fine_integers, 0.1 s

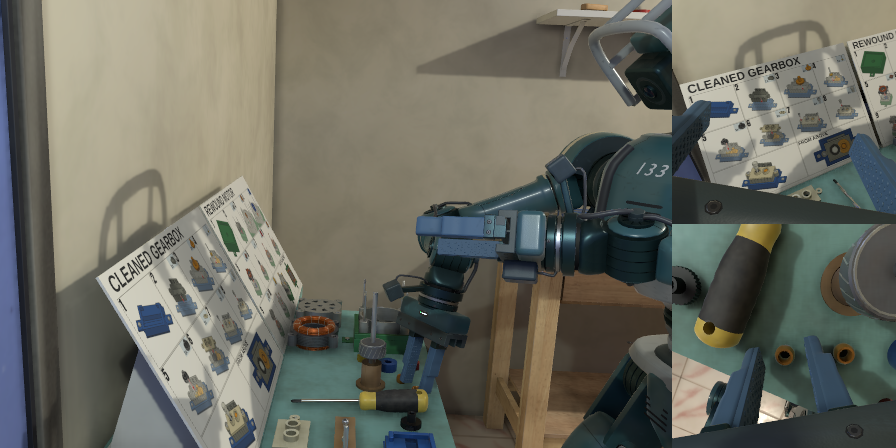R 441 28 25, 23 12 -97, 49 -87 0, 33. L 477 220 297, 89 -45 -7, -44 -81 -38, 110. Base. Camera 670 921 453, -10 -98 -20, -99 9 4
44102,2781,2531,-29567,-7740,-3863,3251,47655,21965,29727,20518,-9472,21052,11000,0,0,0

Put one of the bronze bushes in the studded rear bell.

44101,2780,1831,-29558,-7736,-3879,3251,47646,21959,29742,20515,-9474,21056,11000,-1,2,0
